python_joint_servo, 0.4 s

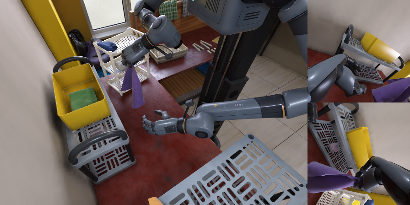R joints 38 31 -80 123 -6 -115 56, 418 -60 343, 14 -59 -80, 97 24 0, 0, tips 16 37 125, 24 53 126, 6 52 125, -13 48 121. L joints -23 49 -37 109 25 10 78, 398 159 216, 21 -90 -38, -97 -25 7, 39, tips 17 -19 124, 26 -74 125, 6 -74 125, -15 -74 122. Torso joints 871. Base. Camera 500 534 743, -19 -63 -75, -94 33 -3
right.servo_j([0.663, 0.547, -1.405, 2.154, -0.104, -2.007, 0.982])
right.gripper.move(0.000)
right.move_thumb(0.016, 0.037, 0.125)
right.move_index(0.024, 0.053, 0.126)
right.move_middle(0.006, 0.052, 0.125)
right.move_ring(-0.013, 0.048, 0.121)
left.servo_j([-0.398, 0.862, -0.641, 1.907, 0.443, 0.166, 1.364])
left.gripper.move(0.039)
left.move_thumb(0.017, -0.019, 0.124)
left.move_index(0.026, -0.074, 0.125)
left.move_middle(0.006, -0.074, 0.125)
left.move_ring(-0.015, -0.074, 0.122)
torso.move(0.871)
base.move(0.000, 0.000, 0.000)

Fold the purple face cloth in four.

right.servo_j([0.640, 0.561, -1.367, 2.179, -0.085, -1.978, 0.993])
right.move_thumb(0.019, 0.059, 0.116)
right.move_index(0.023, 0.037, 0.119)
right.move_middle(0.006, 0.045, 0.122)
right.move_ring(-0.012, 0.049, 0.121)
left.move_index(0.026, -0.075, 0.125)
left.move_middle(0.006, -0.075, 0.125)
left.move_ring(-0.015, -0.075, 0.122)
